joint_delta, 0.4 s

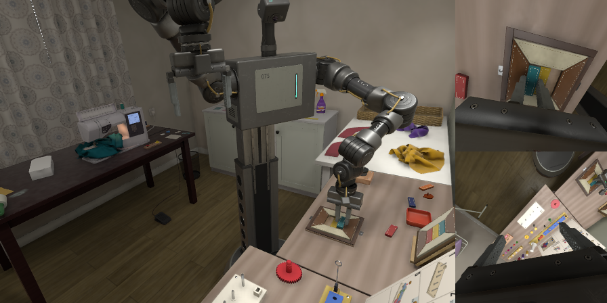R joints -25 147 32 91 -80 49 125, 482 -413 548, 0 0 -100, 0 100 0, 110. L joints 74 9 -110 91 -67 -16 -65, 447 74 37, 0 -1 -100, -84 -55 1, 22. Torso joints 862. Base. Camera 1072 -565 680, -87 30 -38, 35 93 -8

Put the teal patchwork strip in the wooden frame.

L494499497493505497494505 B500500500
